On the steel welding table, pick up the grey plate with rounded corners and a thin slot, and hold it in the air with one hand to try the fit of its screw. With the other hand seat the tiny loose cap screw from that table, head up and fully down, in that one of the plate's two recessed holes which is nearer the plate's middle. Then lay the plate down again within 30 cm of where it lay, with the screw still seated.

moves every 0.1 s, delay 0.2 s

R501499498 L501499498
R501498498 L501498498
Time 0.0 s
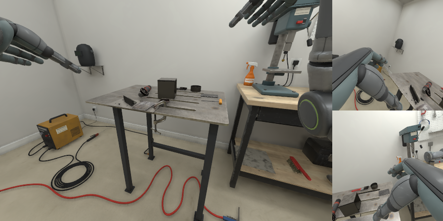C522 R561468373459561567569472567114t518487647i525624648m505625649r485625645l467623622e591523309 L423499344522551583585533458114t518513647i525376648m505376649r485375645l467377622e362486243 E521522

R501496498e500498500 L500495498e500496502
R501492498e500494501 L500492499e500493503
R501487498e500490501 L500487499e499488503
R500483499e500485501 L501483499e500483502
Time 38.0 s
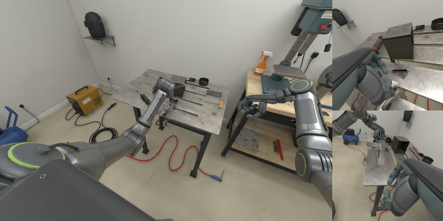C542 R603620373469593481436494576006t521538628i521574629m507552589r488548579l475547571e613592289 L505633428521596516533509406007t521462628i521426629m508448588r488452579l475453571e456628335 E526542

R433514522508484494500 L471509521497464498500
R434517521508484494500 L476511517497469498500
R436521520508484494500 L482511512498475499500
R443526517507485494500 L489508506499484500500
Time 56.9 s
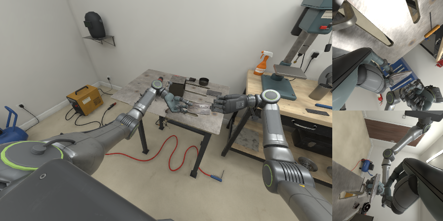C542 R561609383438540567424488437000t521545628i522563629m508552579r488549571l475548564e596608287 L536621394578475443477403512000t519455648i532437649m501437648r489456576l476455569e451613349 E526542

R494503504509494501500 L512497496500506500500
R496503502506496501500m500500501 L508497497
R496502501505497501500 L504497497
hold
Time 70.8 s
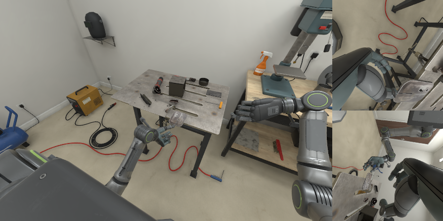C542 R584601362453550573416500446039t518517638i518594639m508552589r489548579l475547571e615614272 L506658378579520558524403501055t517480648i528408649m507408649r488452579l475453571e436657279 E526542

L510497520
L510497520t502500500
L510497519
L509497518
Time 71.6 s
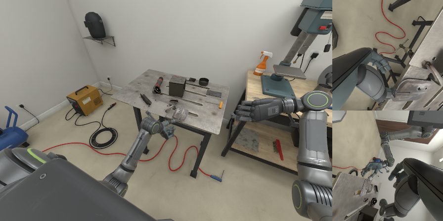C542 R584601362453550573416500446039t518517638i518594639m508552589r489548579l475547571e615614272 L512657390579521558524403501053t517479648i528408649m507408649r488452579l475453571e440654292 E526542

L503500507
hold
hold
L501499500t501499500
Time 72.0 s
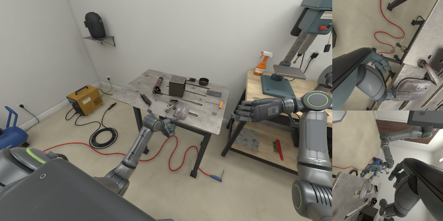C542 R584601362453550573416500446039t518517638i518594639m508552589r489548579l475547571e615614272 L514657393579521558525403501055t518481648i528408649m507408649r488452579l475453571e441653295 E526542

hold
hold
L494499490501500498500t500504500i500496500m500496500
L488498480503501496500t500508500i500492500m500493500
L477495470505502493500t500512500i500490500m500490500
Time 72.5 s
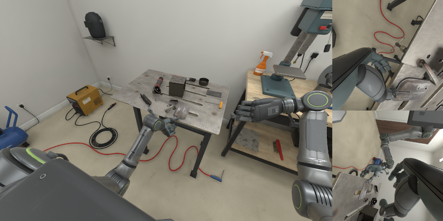C542 R584601362453550573416500446039t518517638i518594639m508552589r489548579l475547571e615614272 L514657394579521558524403501055t519481648i528408649m507408649r488452579l475453571e441653295 E526542

L469491465506503491500t499511500i500490500m500489500
L464487467506503491500t499510500i500490500m500490500
L464486472506503491500
L469486480506503492500t500503500m500497500
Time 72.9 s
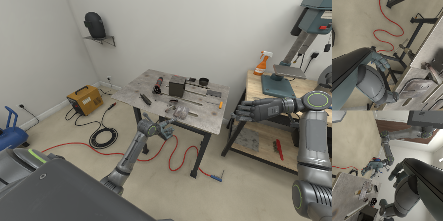C542 R584601362453550573416500446039t518517638i518594639m508552589r489548579l475547571e615614272 L508655386580513558519402497078t518493648i528397649m507397649r488452579l475453571e433655286 E526542

L475488486505502494500
L484491492503502496500
hold
hold
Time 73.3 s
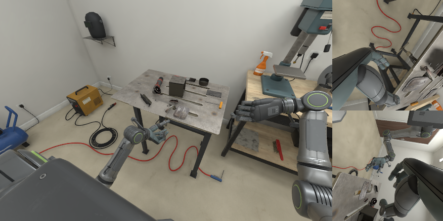C542 R585601362453550573416500446039t518517638i518594639m508552589r489548579l475547571e615614272 L498650379583502556510401490090t518499648i528391649m507391649r488452579l475453571e417654278 E526542

hold
hold
hold
hold
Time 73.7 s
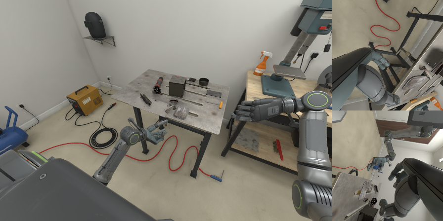C542 R585601362453550573416500446039t518517638i518594639m508552589r489548579l475547571e615614272 L496649378583500555508401489090t518499648i528391649m507391649r488452579l475453571e413653278 E526542

hold
hold
hold
hold
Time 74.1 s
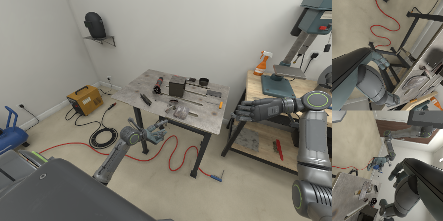C542 R585601362453550573416500446039t518517638i518594639m508552589r489548579l475547571e615614272 L496649378583500555508401489090t518499648i528391649m507391649r488452579l475453571e413653278 E526542

hold
hold
hold
hold
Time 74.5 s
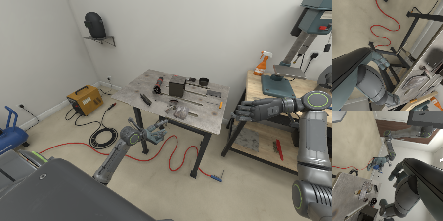C542 R585601362453550573416500446039t518517638i518594639m508552589r489548579l475547571e615614272 L496649378583500555508401489090t518499648i528391649m507391649r488452579l475453571e413653278 E526542

done
